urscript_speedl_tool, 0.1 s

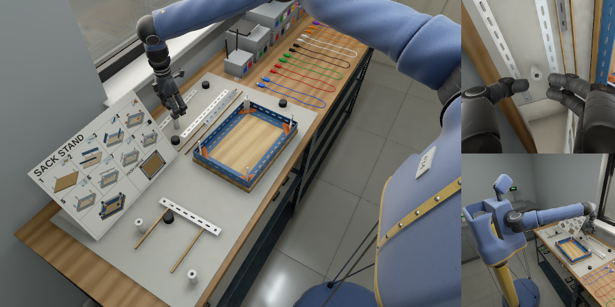R -246 888 954, 6 100 -6, 63 -8 -77, 30, tips 0 -27 159, 15 26 160, -15 26 160. Base. Camera 987, -2 77 64, 100 2 0

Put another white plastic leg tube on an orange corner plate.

speedl(in_tool([0.005, -0.015, 0.089, 0.00, 0.00, 0.00]), a=5)
rq_move(204)
set_thumb([0.000, 0.000, 0.000])
set_index([0.000, 0.000, 0.000])
set_middle([0.000, 0.000, 0.000])
set_base([0.000, 0.000, 0.00])
